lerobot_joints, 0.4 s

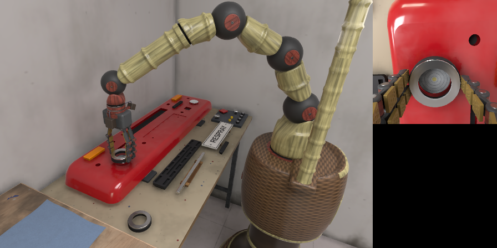R joints -31 29 25 70 0 56 -59, 617 355 938, 0 0 -100, 100 1 0, 76. Torso joints 192. Base. Camera 69 958 1471, 37 -81 -46, -90 -43 3
{"j1.pos": -31.1, "j2.pos": 29.1, "j3.pos": 24.5, "j4.pos": 70.5, "j5.pos": 0.0, "j6.pos": 55.6, "j7.pos": -59.2, "grip.pos": 57, "t1.pos": 192.2, "forward.pos": 0.0, "left.pos": 0.0, "turn_left.pos": 0.0}

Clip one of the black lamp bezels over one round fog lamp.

{"j1.pos": -31.1, "j2.pos": 29.2, "j3.pos": 24.7, "j4.pos": 70.6, "j5.pos": 0.0, "j6.pos": 55.3, "j7.pos": -59.3, "grip.pos": 51, "t1.pos": 192.2, "forward.pos": 0.1, "left.pos": 0.0, "turn_left.pos": 0.0}
